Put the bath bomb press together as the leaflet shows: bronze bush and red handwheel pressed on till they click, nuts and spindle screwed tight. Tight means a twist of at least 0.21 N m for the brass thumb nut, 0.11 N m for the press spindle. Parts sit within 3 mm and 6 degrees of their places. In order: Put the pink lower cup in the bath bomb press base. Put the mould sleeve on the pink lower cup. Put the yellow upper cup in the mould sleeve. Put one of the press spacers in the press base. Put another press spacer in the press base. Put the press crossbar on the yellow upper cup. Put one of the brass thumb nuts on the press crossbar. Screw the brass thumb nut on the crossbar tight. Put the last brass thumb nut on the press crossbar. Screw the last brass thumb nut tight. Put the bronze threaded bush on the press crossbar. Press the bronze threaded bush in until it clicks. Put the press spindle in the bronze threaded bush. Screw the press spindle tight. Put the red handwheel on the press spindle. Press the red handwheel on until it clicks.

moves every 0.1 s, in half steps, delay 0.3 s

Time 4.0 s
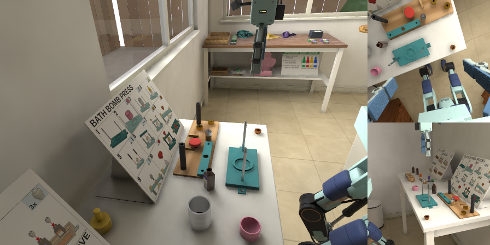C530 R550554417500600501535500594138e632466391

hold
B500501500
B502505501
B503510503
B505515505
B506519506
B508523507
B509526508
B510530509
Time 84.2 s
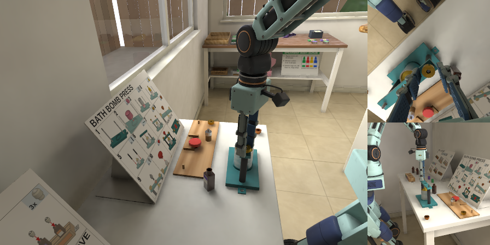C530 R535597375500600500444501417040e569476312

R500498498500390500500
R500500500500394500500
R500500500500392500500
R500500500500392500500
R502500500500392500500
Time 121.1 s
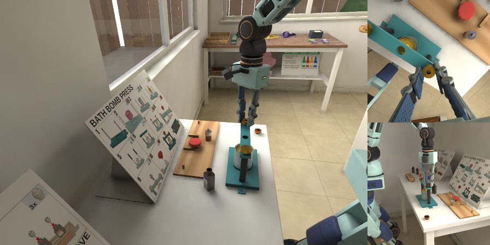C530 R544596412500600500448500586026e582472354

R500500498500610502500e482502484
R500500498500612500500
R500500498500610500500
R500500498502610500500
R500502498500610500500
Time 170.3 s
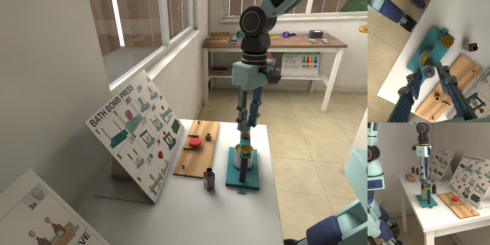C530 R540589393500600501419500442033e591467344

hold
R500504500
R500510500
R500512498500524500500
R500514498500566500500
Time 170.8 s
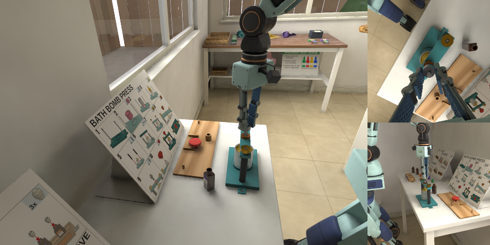C530 R540589394500600501419500442025e591467344

R500514498500594500500
R500514500498606500500e485504496
R498514500498608499500
R498514500498606499500
R500514500498606500500
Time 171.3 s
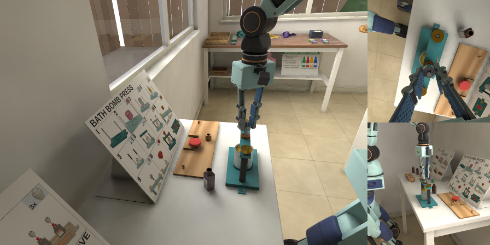C530 R540589393499600501402500480025e591467343

R500514500500608500500
R498514500500606498500
R498514500498608500500
R500514500498606500500
R500514500498606500500
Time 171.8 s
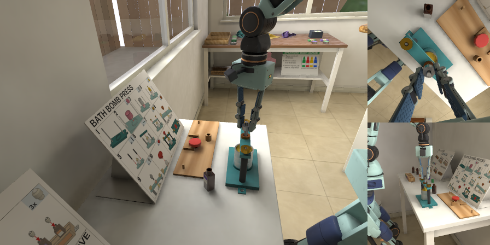C530 R540589394499600501430499571025e589468342

R500514502498608499500
R500514502498606499500
R500514502498608500500
R500514500500606500500
R500514500498608500500
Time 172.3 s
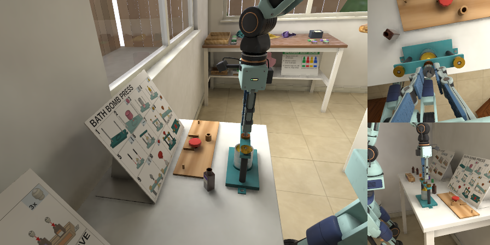C530 R540590394499600501522499598025e587468341

R500512502498608500500
R502512501498608500500
R502514500500608500500
R502514500500608500500
R502512500498606500500e479506489
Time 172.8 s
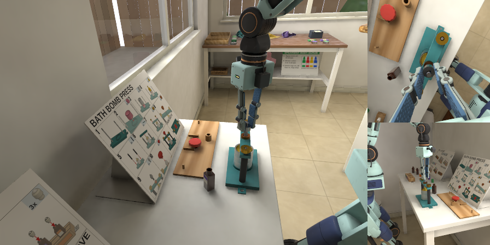C530 R540590394499600501594500533025e586468340

R502512500498606500500
R502512500500606500500
R502512500500608500500
R502512500500608498500
R502512500500606498500
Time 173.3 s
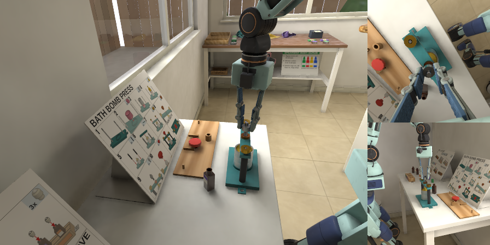C530 R540590394499600500579501439025e583469337

R501512498500606500500
R501512498500606500500
R500512498498606499500
R500512500498584499500
R500512500500540498500
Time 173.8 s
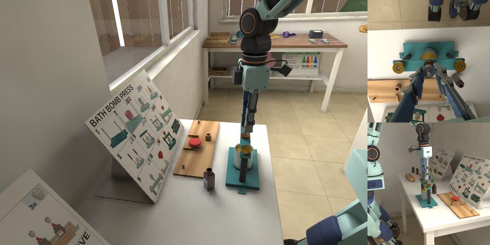C530 R540590394499600500490500400025e579469333

hold
hold
R500512500500502500510
hold
hold
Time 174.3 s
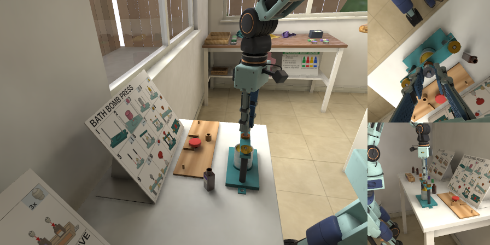C530 R540590394499600500438500421025e575471330

hold
R502498500500492500500
R500500500500456500500
R500500500500416500500
R500498502502398500500
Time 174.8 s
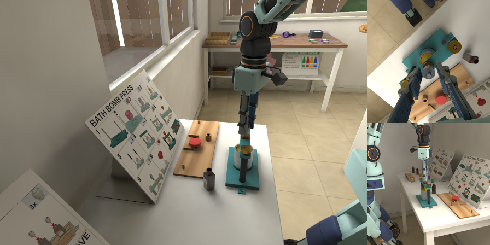C530 R540592394499600500438500422035e574471330

R498498500502394500500
R500500500500396500500
R500500502500398500500
R500498500500396500500
R500498500500398500500
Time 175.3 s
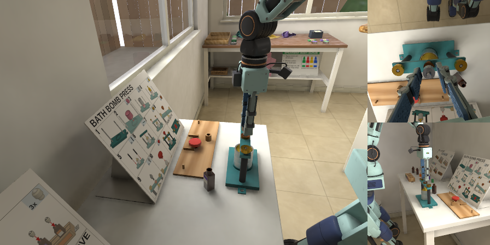C530 R540591394500600501506501400035e579470334

R500500500500396500500
R498500500500396500500
R498498500500394500500
R500498500500396500500
R500500500500394500500
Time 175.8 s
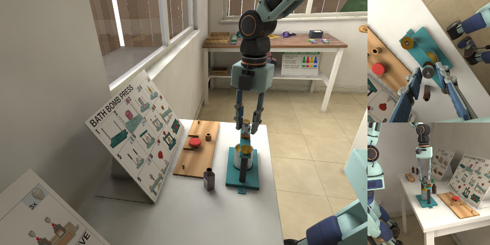C530 R540591394500600500586500449035e583469338

R500500500500396500500
R498500500500396500500
R500500500500396500500
R500498500500396500500
R500498500500396500500
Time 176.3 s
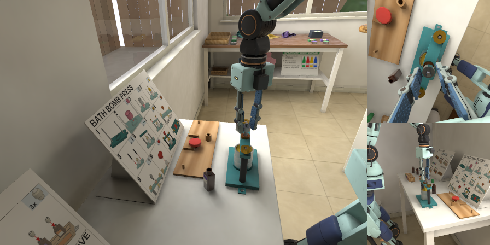C530 R540591394500600500590500544035e586468340

R500500500500396500500
R500500500500396500500
R500500500500394500500
R500498500500394502500
R500498500500398502500
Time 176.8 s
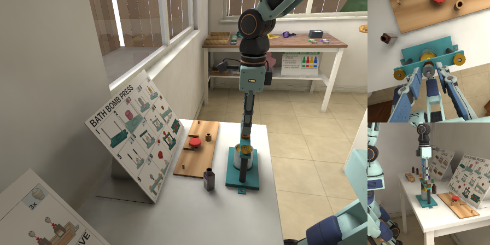C530 R540591394500600500514500599035e587468342

R501500498502396500500
R500500498502396500500
R500500500500396500500
R500498502500398500500
R500498500500396500500
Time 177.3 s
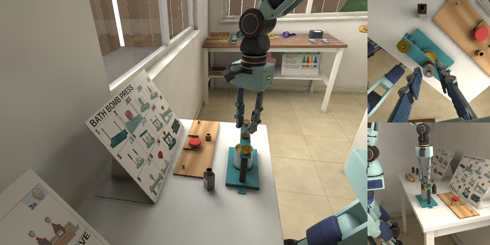C530 R540590394500600500424499565035e589468343

R500498500500394500500
R502500500500402500500
R500500500500440500500
R500500500
R500500500500496500500
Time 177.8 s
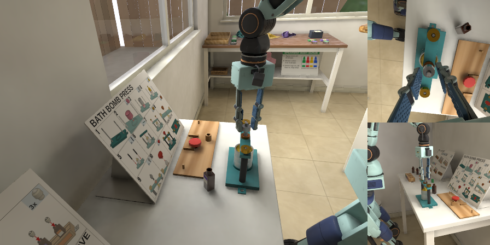C530 R540590394500600500404500473035e590468344

hold
R500500500
R500500500500502500465
hold
hold
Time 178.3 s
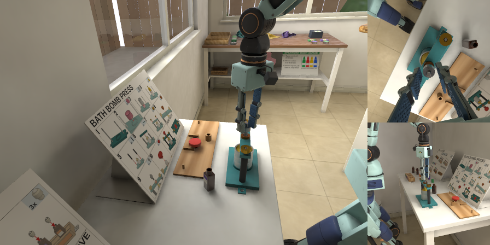C530 R540590394500600500415500447035e590468344

hold
hold
hold
hold
R500506500
